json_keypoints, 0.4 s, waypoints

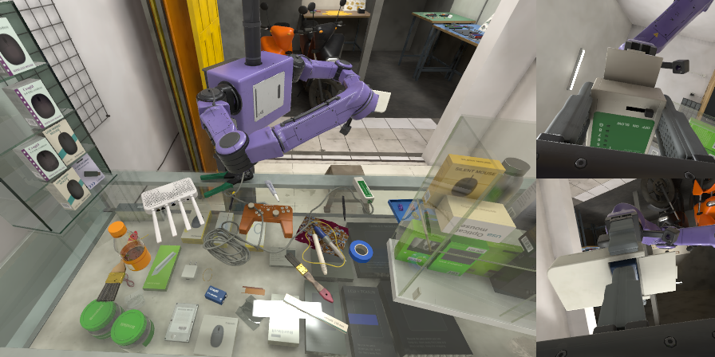R 481 39 1259, -23 90 -38, -97 -24 0, 0. L 470 68 1252, 21 -86 47, 10 -45 -88, 63. Base. Camera 716 -752 1608, -46 58 -67, 79 62 -1
{"right": {"points": [507.8, -69.0, 1304.3, 490.4, 41.0, 1258.6, 471.0, 36.2, 1258.7]}, "left": {"points": [445.1, 171.4, 1195.6, 474.4, 49.3, 1214.8, 465.7, 87.0, 1288.3]}, "base": [0.0, 0.0, 0.000]}

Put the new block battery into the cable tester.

{"right": {"points": [503.4, -56.5, 1297.6, 485.6, 53.7, 1252.5, 465.9, 48.7, 1252.6]}, "left": {"points": [445.5, 166.3, 1197.5, 473.7, 46.6, 1221.8, 465.9, 80.1, 1286.2]}}
